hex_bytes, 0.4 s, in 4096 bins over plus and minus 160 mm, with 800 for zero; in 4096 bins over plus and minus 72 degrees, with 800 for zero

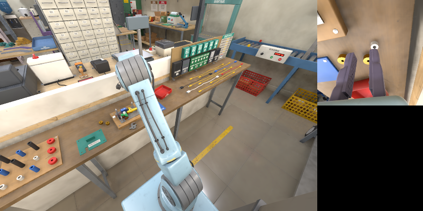R -162 483 646, 1 100 1, -60 0 80, 21. Base. Camera 541, 0 67 74, 100 0 0

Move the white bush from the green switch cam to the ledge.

B8D5456C9800800800B62800800800
